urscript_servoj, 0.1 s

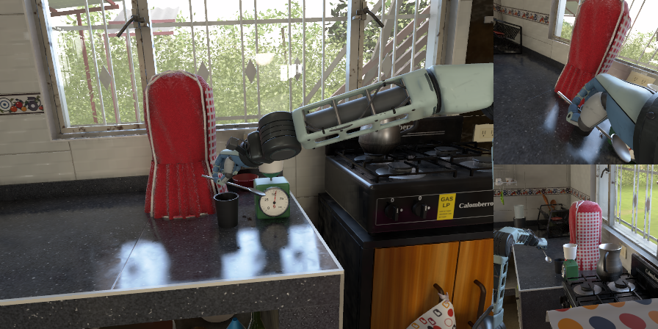R joints -57 -10 -79 108 -68 29 102, 780 -408 166, 54 -11 -83, 26 -92 29, 0, tips 16 32 91, 16 44 92, 5 37 53, -9 36 47, -19 35 43. Camera 755 333 390, -7 -97 -24, -100 8 -5
servoj([-0.9968, -0.1685, -1.3844, 1.8890, -1.1907, 0.5091, 1.7849])
rq_move(255)
set_thumb([0.016, 0.032, 0.091])
set_index([0.016, 0.044, 0.092])
set_middle([0.005, 0.037, 0.053])
set_ring([-0.009, 0.036, 0.047])
set_little([-0.019, 0.035, 0.043])

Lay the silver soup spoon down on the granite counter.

servoj([-1.0675, -0.2075, -1.4040, 1.9251, -1.1401, 0.6014, 1.6313])
rq_move(253)
set_thumb([0.019, 0.054, 0.078])
set_index([0.023, 0.020, 0.063])
set_middle([0.005, 0.038, 0.054])
set_little([-0.018, 0.035, 0.043])
